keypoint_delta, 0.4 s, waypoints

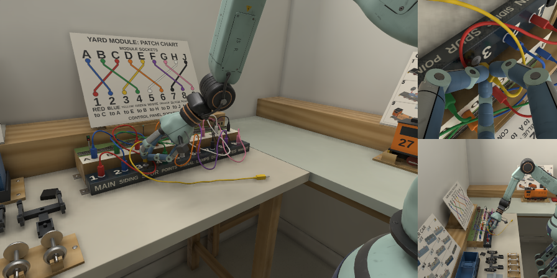R -154 262 610, -70 71 4, -70 -70 15, 5, tips 0 -7 142, 11 4 145, -12 4 144. Base. Camera 326, 1 33 94, 100 -4 0

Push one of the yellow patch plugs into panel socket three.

R500506500497497501503503499t500501500i490497496m510498495 B499500500
